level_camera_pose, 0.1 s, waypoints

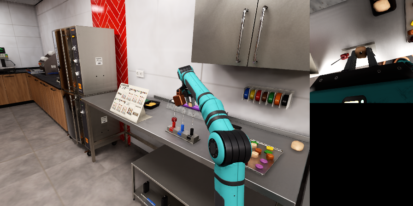R 245 353 1091, 26 94 22, 67 -1 -75, 29. Base. Camera 602, 0 31 95, 100 -1 0
R561588523526594522567499425029 B500500500

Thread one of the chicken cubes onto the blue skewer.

R550588526525594523568500427023 B499500500
